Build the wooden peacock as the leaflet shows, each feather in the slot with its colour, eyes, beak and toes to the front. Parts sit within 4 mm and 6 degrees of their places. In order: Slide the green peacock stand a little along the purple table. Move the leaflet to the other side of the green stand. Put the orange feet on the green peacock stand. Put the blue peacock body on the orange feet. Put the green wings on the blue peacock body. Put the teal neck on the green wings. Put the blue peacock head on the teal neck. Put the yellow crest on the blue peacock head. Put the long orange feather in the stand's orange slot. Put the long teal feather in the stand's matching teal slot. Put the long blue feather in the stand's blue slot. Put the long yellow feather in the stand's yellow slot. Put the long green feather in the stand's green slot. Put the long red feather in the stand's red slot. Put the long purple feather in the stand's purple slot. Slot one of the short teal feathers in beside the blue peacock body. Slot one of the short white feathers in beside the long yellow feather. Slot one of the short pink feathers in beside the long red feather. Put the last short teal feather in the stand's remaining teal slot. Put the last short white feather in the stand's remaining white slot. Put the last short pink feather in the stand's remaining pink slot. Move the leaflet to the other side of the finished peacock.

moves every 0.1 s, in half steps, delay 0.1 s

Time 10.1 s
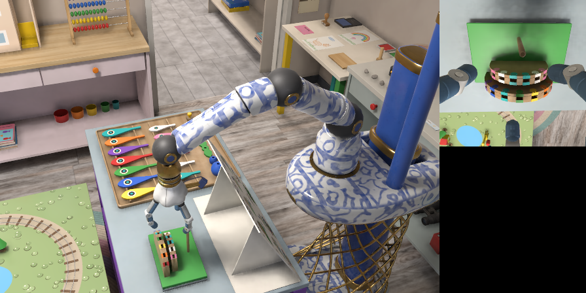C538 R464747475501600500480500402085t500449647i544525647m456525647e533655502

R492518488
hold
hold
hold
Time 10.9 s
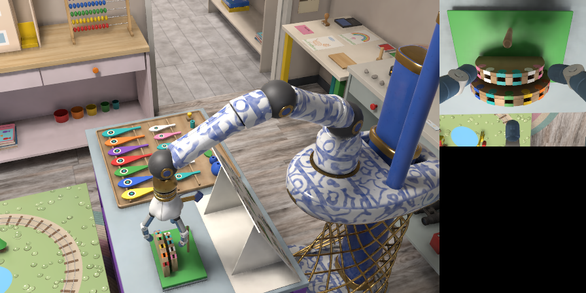C538 R463753472500600500481500402085t500449647i544525647m456525647e532658501

R498544502
R498552502
R500552502
R500536500
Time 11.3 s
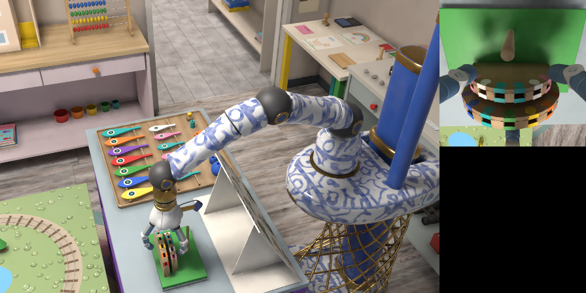C538 R462763473501600500481500402085t500449647i544525647m456525647e529663500

R502520500
R502508500
hold
R500500500
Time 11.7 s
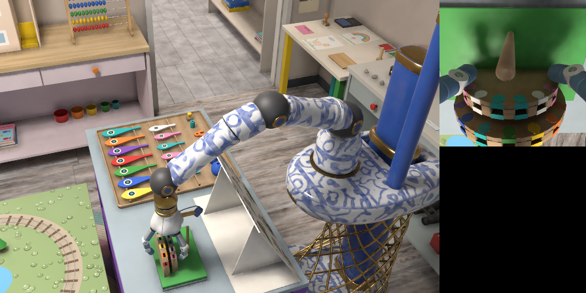C538 R463766473500600500480500402085t500449647i544525647m456525647e529664500

hold
Rt500503500i498499500m502499500
Rt500505500i496498500m504498500
Rt500505500i496498500m504498500
Rt500505500i496498500m504498500
Rt500505500i496498500m504498500
Rt500505500i496498500m504498500
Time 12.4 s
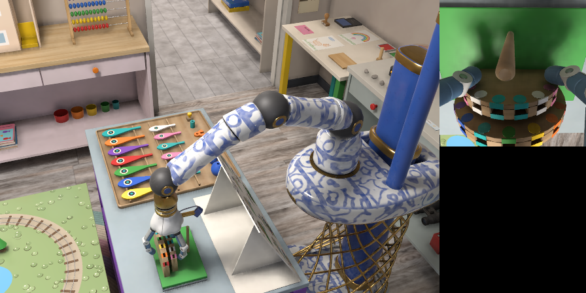C538 R463766473500600500480500402075t500455647i540523647m460523647e529664500

Rt500505500i496497500m504497500
Rt500505500i495497500m505497500
Rt500505500i495497500m505497500
Rt500505500i495497500m505497500
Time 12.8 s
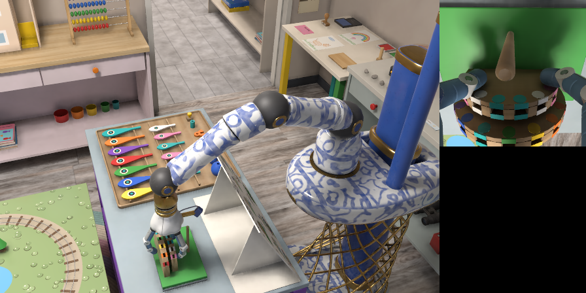C538 R463766473500600500480500402065t500461647i535520647m465520647e529664500

Rt500506500i495497500m505497500
Rt500506500i495497500m501500500
Rt500506499i500501499
Rt500507499
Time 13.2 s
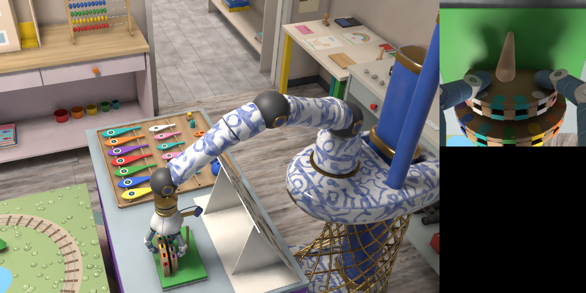C538 R463766473500600500480500402056t500465647i531517647m467519647e529664500

Rt500506498i493497498m508495498
Rt500515495i480489493m520488493
Rt500523491i471484487m530482486
Rt500524489i473487487m533480483
Rt500522490i480497492m534478482
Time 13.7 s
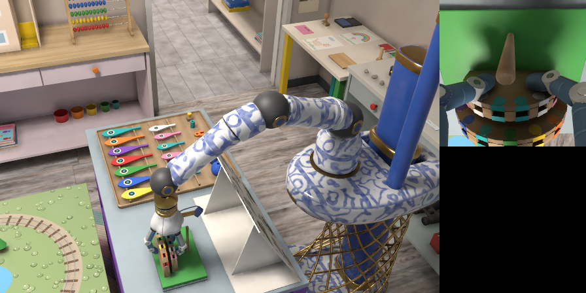C538 R463766473500600500480500402042t500472646i520505642m468520647e529664500

R498494498t500520491i485505496m531478484
R498486498i485508497m530477485
R498474498i484508496m530476484
R496462498t500517492i483509495m530475483
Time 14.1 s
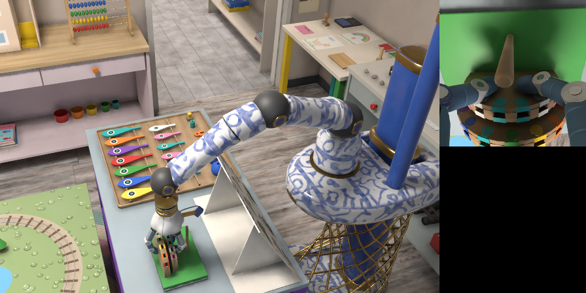C538 R463766473501600500480500402039t500476644i518503642m467521647e529664500

R498452500t499514494m531474483
R498442502t499511494i483508494
R500454502t499510495i483508494
hold
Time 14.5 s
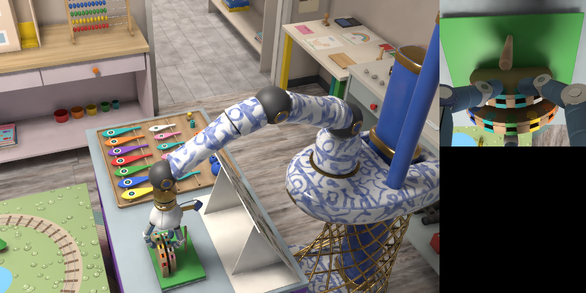C538 R462757473500600499481499402034t500483642i516507643m463517648e530660501

R508508502t500509497i488487491m534485484
R506510500t500508498i488487491
Ri489489493m529490487
Rt500504499
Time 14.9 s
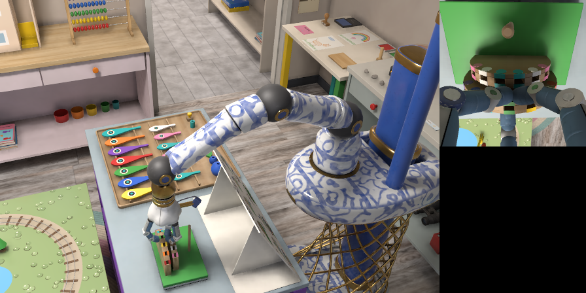C538 R462757473500600499481499402010t500492639i506502638m477508644e530660501

Ri490496494
R502498500500500500500
Rm526489485
Rt500509496i486494492m529488484
hold
Rm529487484
Rt500507496i490495493m523490488
